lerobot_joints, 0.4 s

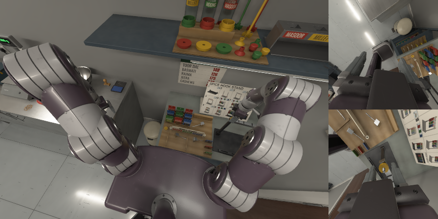R joints 19 35 26 84 0 35 -90, 472 -329 296, 1 0 -100, 94 -34 1, 46. L joints 50 3 29 115 0 34 -1, 254 422 392, 0 1 -100, 76 -65 0, 94. Torso joints 970. Base. Camera 10 17 982, 52 13 -85, 24 -97 0
{"right_j1.pos": 19.1, "right_j2.pos": 35.1, "right_j3.pos": 25.6, "right_j4.pos": 83.9, "right_j5.pos": 0.4, "right_j6.pos": 35.0, "right_j7.pos": -89.6, "right_grip.pos": 49, "left_j1.pos": 50.4, "left_j2.pos": 2.6, "left_j3.pos": 28.7, "left_j4.pos": 114.6, "left_j5.pos": -0.1, "left_j6.pos": 33.6, "left_j7.pos": -0.8, "left_grip.pos": 100, "t1.pos": 970.5, "forward.pos": 0.0, "left.pos": 0.0, "turn_left.pos": 0.0}

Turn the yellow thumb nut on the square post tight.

{"right_j1.pos": 19.1, "right_j2.pos": 36.6, "right_j3.pos": 26.1, "right_j4.pos": 83.1, "right_j5.pos": 0.4, "right_j6.pos": 33.8, "right_j7.pos": -89.6, "right_grip.pos": 49, "left_j1.pos": 50.4, "left_j2.pos": 2.6, "left_j3.pos": 28.6, "left_j4.pos": 114.6, "left_j5.pos": -0.2, "left_j6.pos": 33.6, "left_j7.pos": -0.7, "left_grip.pos": 100, "t1.pos": 970.5, "forward.pos": 0.0, "left.pos": 0.0, "turn_left.pos": 0.0}
